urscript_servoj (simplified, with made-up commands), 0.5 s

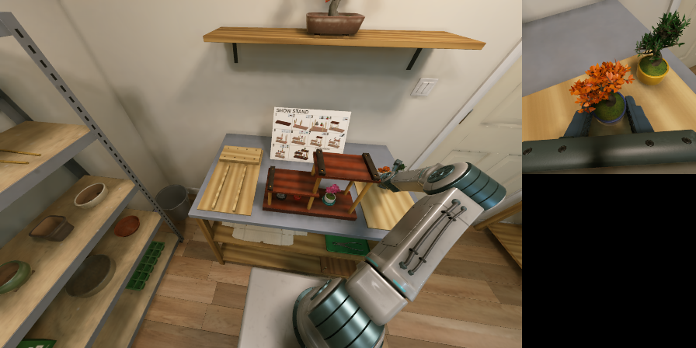R joints 46 61 21 84 -1 -10 -24, 719 -371 29, 73 -25 -64, -32 -95 0, 45. Torso joints 529. Base. Camera 3 162 721, 68 10 -73, 15 -99 0
servoj([0.8057, 1.0606, 0.3741, 1.4596, -0.0194, -0.1727, -0.4112])
rq_move(151)
set_torso([0.529])
set_base([0.000, 0.000, 0.0000])

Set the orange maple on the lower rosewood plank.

servoj([0.9104, 0.8699, 0.5110, 1.5749, -0.0674, -0.0031, -0.4191])
rq_move(157)
set_base([0.000, 0.000, 0.0004])
